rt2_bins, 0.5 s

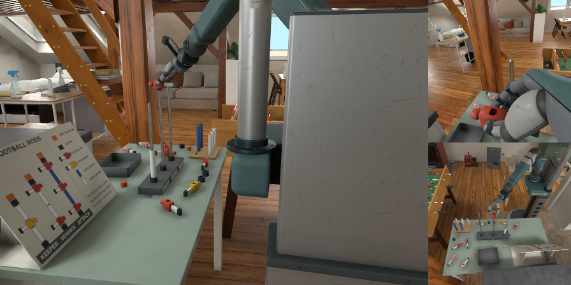R 527 575 384, -5 72 -70, 100 8 1, 17, tips 16 30 124, 22 62 125, 4 62 125. Base. Camera -611 123 504, 94 20 -28, 21 -98 0

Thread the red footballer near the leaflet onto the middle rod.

0 128 128 119 128 128 128 248 128 128 128 128 128 128 128 128 128 128 128 128
